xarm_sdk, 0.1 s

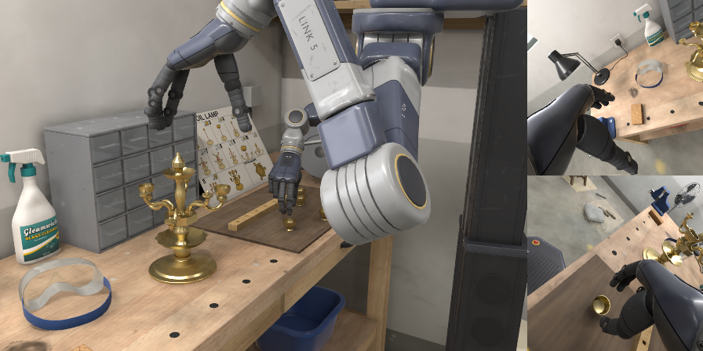R 346 -253 78, 0 1 -100, 4 100 1, 50, tips 15 14 124, 24 79 126, 7 79 125, -10 40 66, -22 39 59. L 322 373 414, 0 0 -100, -100 0 0, 96, tips 15 12 123, 21 -106 124, 4 -106 125, -13 -107 122, -28 -104 102. Base. Camera 47 1016 536, 27 -92 -28, -96 -28 0
right.set_servo_cartesian([345.6, -253.1, 78.4, 179.7, -0.2, 177.9])
right.set_gripper_position(446)
right.move_thumb(14.7, 14.0, 124.1)
right.move_index(23.6, 79.5, 125.6)
right.move_middle(6.8, 79.3, 125.1)
right.move_ring(-9.7, 39.8, 66.1)
right.move_little(-21.7, 39.4, 59.1)
left.set_servo_cartesian([321.5, 372.8, 413.6, 179.9, -0.1, -90.0])
left.set_gripper_position(850)
left.move_thumb(15.0, 12.0, 123.1)
left.move_index(21.1, -105.7, 124.2)
left.move_middle(4.0, -106.2, 125.3)
left.move_ring(-12.5, -106.9, 121.5)
left.move_little(-28.1, -104.4, 102.2)
base.move(0.0, 0.0, 0.0)

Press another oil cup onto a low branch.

right.set_servo_cartesian([345.4, -252.3, 77.3, 179.7, -0.2, 177.9])
right.set_gripper_position(445)
right.move_thumb(14.7, 13.7, 124.1)
right.move_index(23.6, 79.6, 125.6)
right.move_middle(6.7, 79.4, 125.1)
right.move_ring(-9.8, 40.6, 65.8)
right.move_little(-21.3, 39.3, 58.5)
left.set_servo_cartesian([321.9, 372.8, 413.5, 179.9, -0.1, -90.0])
base.move(-0.1, 0.0, 0.0)
